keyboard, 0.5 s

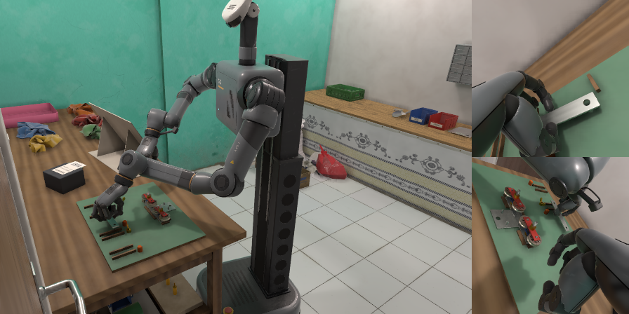R -340 634 1293, 0 100 0, -34 0 -94, 12, tips 17 26 108, 26 66 109, 6 43 75, -13 40 66. L -420 697 1014, 4 100 -8, 70 3 71, 7, tips 17 -28 108, 25 -61 109, 6 -44 65, -13 -41 58. Base. Camera 1511, 1 40 92, 100 -3 0

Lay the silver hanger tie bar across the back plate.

L> d79 r29 w53 i3 q1 j2 x7 middle 0 -1 -1
